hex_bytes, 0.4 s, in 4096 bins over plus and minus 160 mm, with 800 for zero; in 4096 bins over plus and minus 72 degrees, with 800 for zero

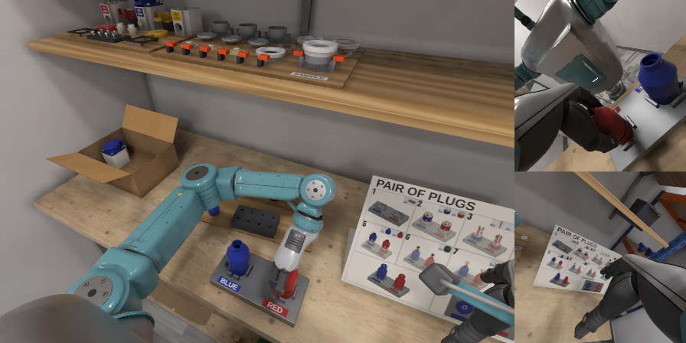R 267 326 121, 1 99 14, 80 -10 60, 96, tips 15 -12 123, 21 106 124, 4 106 125. L 64 561 291, 0 100 0, 50 0 87, 56, tips 15 -11 124, 20 -81 125, 4 -81 125. Base. Camera 668, 0 65 76, 100 0 0

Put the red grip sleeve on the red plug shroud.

8008008008008008000008008008008008008008008008007EE7E68057FB80738E5197FE8318008007C08017FE7C1801800800800
